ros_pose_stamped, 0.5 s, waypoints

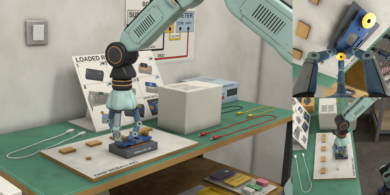R 553 -23 66, -1 0 -100, -96 26 1, 30, tips 0 -23 147, 20 12 146, -20 11 147. Camera -38 959 445, 45 -87 -22, -88 -47 2
pose: {position: {x: 0.5531, y: -0.0231, z: 0.0661}, orientation: {x: 0.607, y: -0.795, z: -0.003, w: 0.004}}
gripper: {position: 0.0300}
thumb: {thumb_x: 0.0000, thumb_y: -0.0227, thumb_z: 0.1467}
index: {index_x: 0.0199, index_y: 0.0116, index_z: 0.1465}
middle: {middle_x: -0.0201, middle_y: 0.0115, middle_z: 0.1466}

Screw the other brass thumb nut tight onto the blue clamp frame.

pose: {position: {x: 0.5533, y: -0.0230, z: 0.0661}, orientation: {x: 0.605, y: -0.796, z: -0.003, w: 0.003}}
gripper: {position: 0.0066}
thumb: {thumb_x: 0.0000, thumb_y: -0.0110, thumb_z: 0.1438}
index: {index_x: 0.0087, index_y: 0.0055, index_z: 0.1431}
middle: {middle_x: -0.0089, middle_y: 0.0045, middle_z: 0.1433}
